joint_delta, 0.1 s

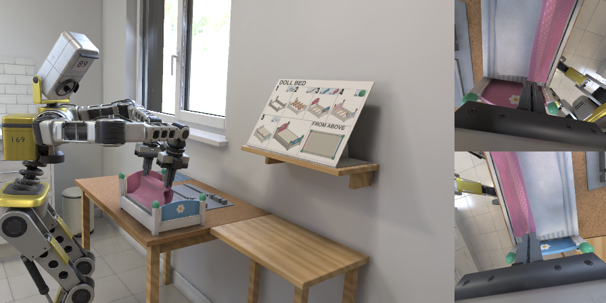R joints 99 51 -101 89 -74 89 -71, 460 -260 165, -15 12 -98, 95 30 -11, 2. L joints 100 -2 -100 77 -71 86 4, 400 -75 165, -12 3 -99, -95 -31 11, 2. Torso joints 365. Base. Camera 215 -1614 547, 33 93 -18, 95 -32 6

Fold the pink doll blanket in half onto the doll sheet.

R486471499458500500487498 L484499495466499503467498 B500500500
